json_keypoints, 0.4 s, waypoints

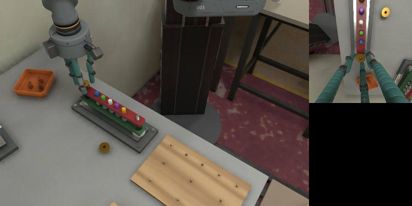R 336 -391 112, 0 0 -100, 99 10 0, 40. Base. Camera 940 -192 737, -64 2 -77, 3 100 0
{"arm": {"points": [335.5, -391.1, 231.8, 306.1, -394.0, 111.7, 365.4, -388.0, 111.8]}, "base": [0.0, 0.0, 0.000]}

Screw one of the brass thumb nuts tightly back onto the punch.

{"arm": {"points": [334.7, -391.4, 232.7, 320.9, -417.1, 112.5, 349.8, -364.9, 112.9]}, "base": [0.1, 0.1, 0.000]}
